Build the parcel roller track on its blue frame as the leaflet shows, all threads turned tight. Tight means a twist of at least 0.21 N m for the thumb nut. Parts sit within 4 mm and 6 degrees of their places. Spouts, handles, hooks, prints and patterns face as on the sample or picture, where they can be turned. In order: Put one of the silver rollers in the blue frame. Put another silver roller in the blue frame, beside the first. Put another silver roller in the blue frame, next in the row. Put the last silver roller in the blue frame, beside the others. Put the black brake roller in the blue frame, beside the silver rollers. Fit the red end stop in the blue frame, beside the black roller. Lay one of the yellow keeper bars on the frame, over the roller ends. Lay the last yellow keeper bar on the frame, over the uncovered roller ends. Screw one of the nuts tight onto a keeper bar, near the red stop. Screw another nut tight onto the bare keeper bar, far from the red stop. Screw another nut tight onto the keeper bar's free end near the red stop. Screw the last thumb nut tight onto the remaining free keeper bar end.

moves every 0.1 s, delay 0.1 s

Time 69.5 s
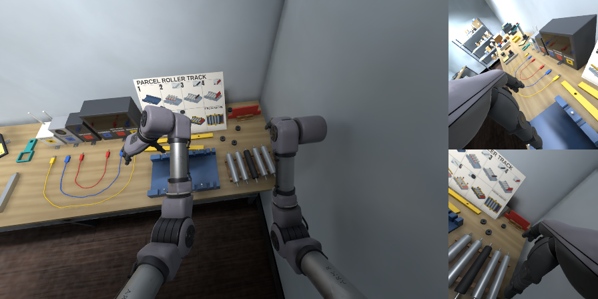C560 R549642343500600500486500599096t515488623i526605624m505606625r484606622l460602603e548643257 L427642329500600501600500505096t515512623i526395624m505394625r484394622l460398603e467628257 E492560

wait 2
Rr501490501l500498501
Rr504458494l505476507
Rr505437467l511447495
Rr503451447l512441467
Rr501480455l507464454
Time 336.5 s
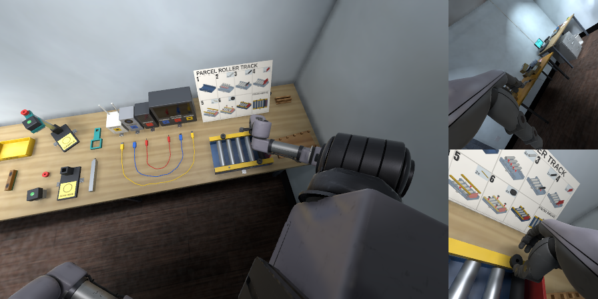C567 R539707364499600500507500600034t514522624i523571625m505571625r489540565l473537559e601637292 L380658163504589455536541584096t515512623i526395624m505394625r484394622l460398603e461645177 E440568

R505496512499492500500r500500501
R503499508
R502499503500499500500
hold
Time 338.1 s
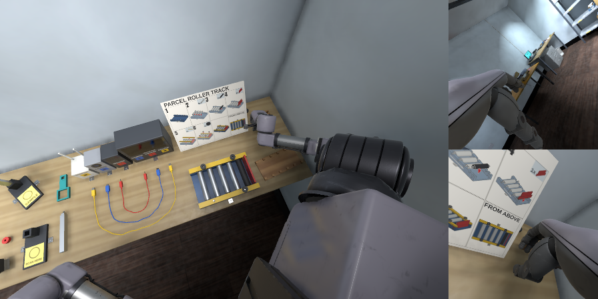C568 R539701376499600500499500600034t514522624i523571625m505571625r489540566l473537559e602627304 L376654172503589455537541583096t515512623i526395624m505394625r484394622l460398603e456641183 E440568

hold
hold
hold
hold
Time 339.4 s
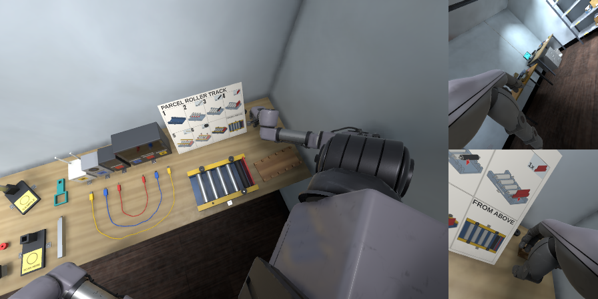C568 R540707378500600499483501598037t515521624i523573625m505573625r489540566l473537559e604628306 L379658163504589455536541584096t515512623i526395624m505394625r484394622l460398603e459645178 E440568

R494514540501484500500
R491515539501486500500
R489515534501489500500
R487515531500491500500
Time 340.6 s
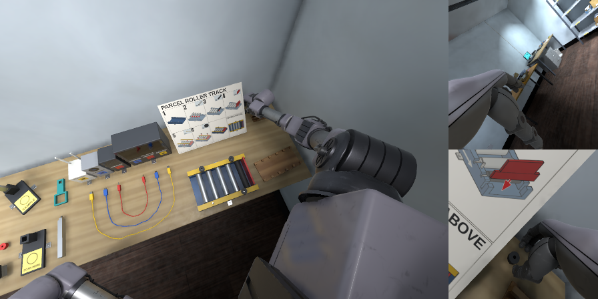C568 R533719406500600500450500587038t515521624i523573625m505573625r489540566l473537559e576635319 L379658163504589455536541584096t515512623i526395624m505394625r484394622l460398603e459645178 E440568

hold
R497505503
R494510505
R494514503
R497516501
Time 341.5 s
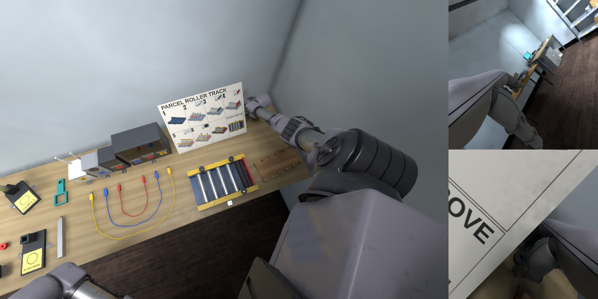C568 R531728408500600500450500587038t515521624i523573625m505573625r489540566l473537559e564637321 L379658163504589455536541584096t515512623i526395624m505394625r484394622l460398603e459645178 E440568

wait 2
Rt500501500i500499500m500499500
Rt500505500i500496500m500495500
hold
Rt500504500i500496500m500495500
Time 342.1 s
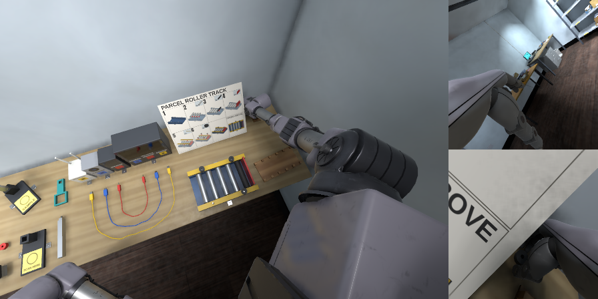C568 R531728407500600500450500587035t515522624i523572625m505571625r489540566l473537559e563637321 L379658163504589455536541584096t515512623i526395624m505394625r484394622l460398603e459645178 E440568

Rt500503500i500496500m500495500
Rt500503500i500496500m500495500
Rt500503500i500496500m500495500
Rt500499500i500496500m500501500
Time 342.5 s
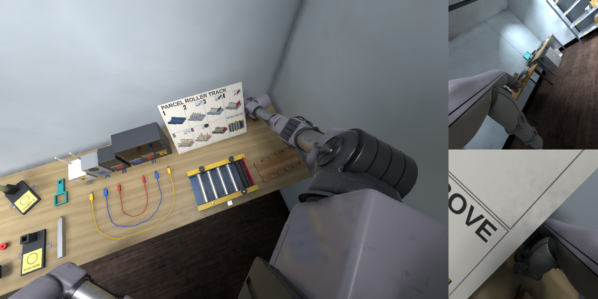C568 R531728407500600500450500587025t515526624i522567625m505565625r489540566l473537559e563637321 L379658163504589455536541584096t515512623i526395624m505394625r484394622l460398603e459645178 E440568

Rt500501500i500500499m500499500
Rt500507498i500499499m500496498r500500499l500500499
Rt501513497i500497499m500494498r500500497l500500497
Rt501511498
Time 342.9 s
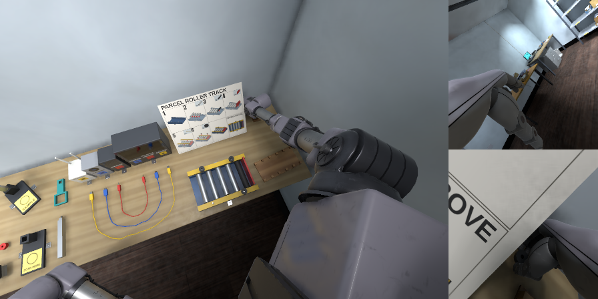C568 R531728407500600500450500587024t515526624i522566625m505565626r489540566l473537559e563637321 L379658163504589455536541584096t515512623i526395624m505394625r484394622l460398603e459645178 E440568

Ri500495499r500500497l500500497
R500495500m500494498r500500497l500500498
R501489500r500500497l500500498
R504483499t500510497r500500497l500500498
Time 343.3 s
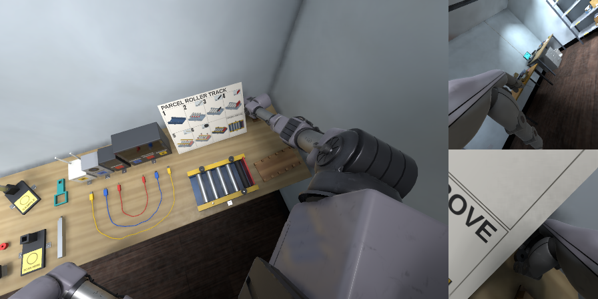C568 R531727407500600500450500587023t515527624i522565625m505564625r489541562l473537555e564637321 L379658163504589455536541584096t515512623i526395624m505394625r484394622l460398603e459645178 E440568

R507478497500502500500t500511497r500501497l500501498
R511473492500507500500i500495499l500501498
R515471487500513500500t501512497m500493497r500501497l500501498
R515472482500521500500t501513496i499493498
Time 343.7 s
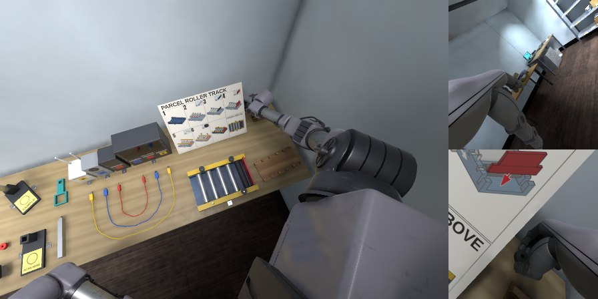C568 R533718406500600500454500589022t515527624i522565625m505564625r488541558l473538553e577635318 L379658163504589455536541584096t515512623i526395624m505394625r484394622l460398603e459645178 E440568

R514474480500526501500r500501498l500501499
R512476479500529501500r500501499
R512479480500530500500l500501499
R510482482500527500500
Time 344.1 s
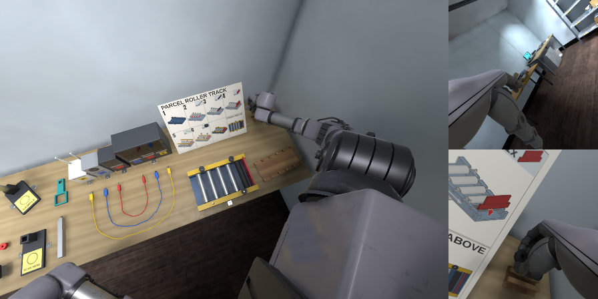C568 R539707398500600500486500599022t515528624i522565625m505564625r488542556l472539551e593630315 L379658163504589455536541584096t515512623i526395624m505394625r484394622l460398603e459645178 E440568

R508486484500523500500
R507489487499518500500
R505493491499513500500
R503496496
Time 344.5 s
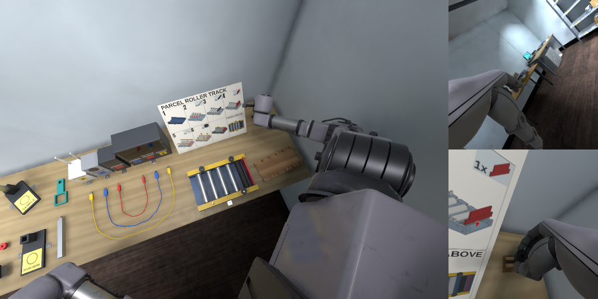C568 R543701391499600501520499598022t515528624i522565625m505564625r488543556l472540551e597628313 L379658163504589455536541584096t515512623i526395624m505394625r484394622l460398603e459645178 E440568

hold
hold
hold
B499503501
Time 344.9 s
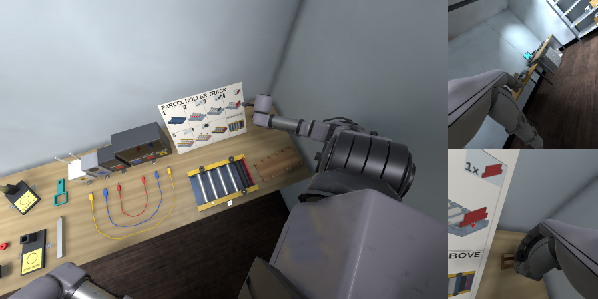C568 R544700390500600500525500597022t515528624i522565625m505564625r488543556l472540551e598628313 L379658163504589455536541584096t515512623i526395624m505394625r484394622l460398603e459645178 E440568

B497509503
B494519505
B490529508
B487538511
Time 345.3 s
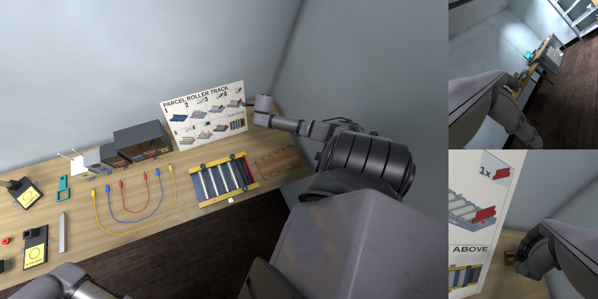C568 R541696394500600500526500597022t515528624i522565625m505564625r488543556l472540551e595624318 L375654167504589455536541584096t515512623i526395624m505394625r484394622l460398603e456641183 E440568

B484547514
R500501498500501500500 B482553515
B479560517
B477563519
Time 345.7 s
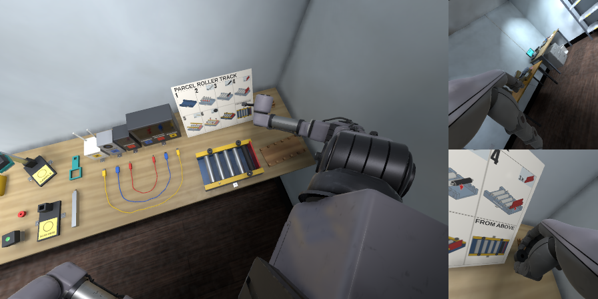C568 R540699387500600500526500597022t515528624i522565625m505564625r488543556l472540551e595628313 L374658160504589455536541584096t515512623i526395624m505394625r484394622l460398603e456644178 E440568

R500500500t502513497 B476567520
B476567520
B477567519
B477565519
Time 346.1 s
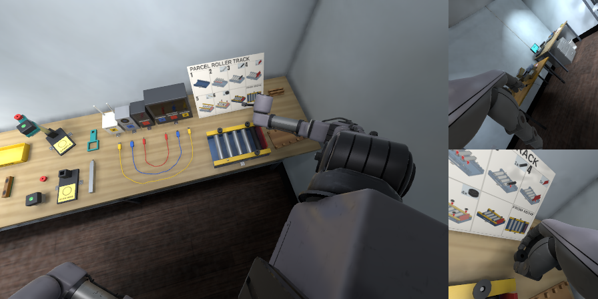C568 R543700384500600500526500597022t516527624i522565625m505564625r488543556l472540551e599628311 L380658157504589455535541584096t515512623i526395624m505394625r484394622l460398603e461645176 E440568

B479561518
B481554516
B483549514
B486541512
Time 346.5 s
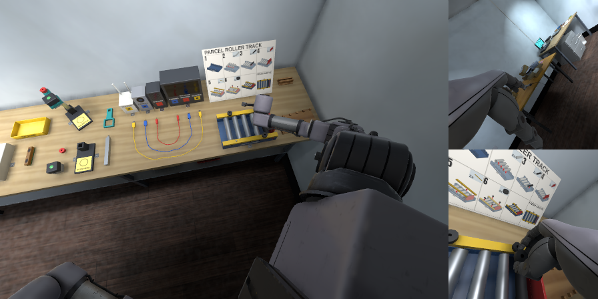C568 R542699387500600500526500596022t516527624i522565625m505564625r488543556l472540551e597628313 L377658161504589455536541584096t515512623i526395624m505394625r484394622l460398603e458644178 E440568

B489533510
B492523507
B495513504
hold
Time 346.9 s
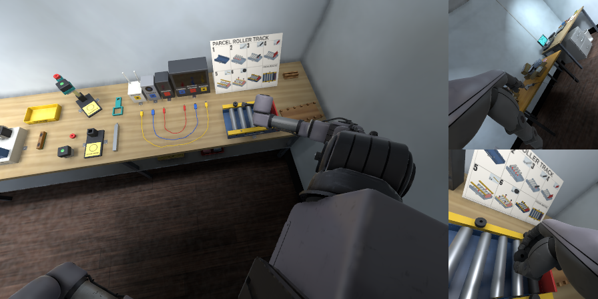C568 R544697388500600500527500596022t516527624i522565625m505564625r488543556l472540551e597625312 L377655162503589455537541584096t515512623i526395624m505394625r484394622l460398603e458642177 E440568

hold
hold
hold
hold
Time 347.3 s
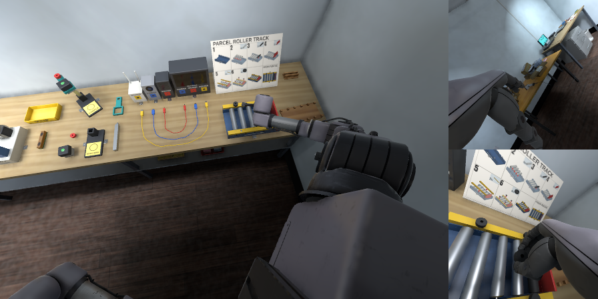C568 R547697395500600500527500596022t516527624i522565625m505564625r488543556l472540551e600626317 L381655168504589455536541584096t515512623i526395624m505394625r484394622l460398603e461642183 E440568

hold
R499499499500492500500
R497498496500483500500
R495498494500473500500
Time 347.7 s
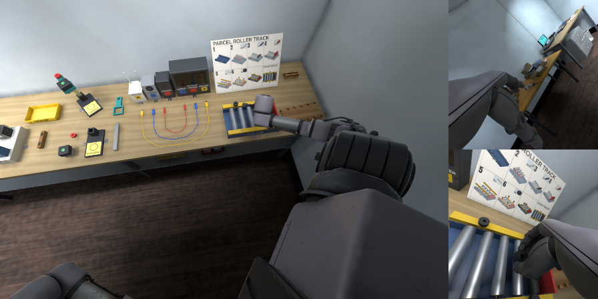C568 R546697394500600500515500599022t516527624i522565625m505564625r488543556l472540551e603623318 L381655168504589455536541584096t515512623i526395624m505394625r484394622l460398603e462642183 E440568

R493498492500465500500
R492498491500458500500
R491498490500455500500
R491498490499455501500
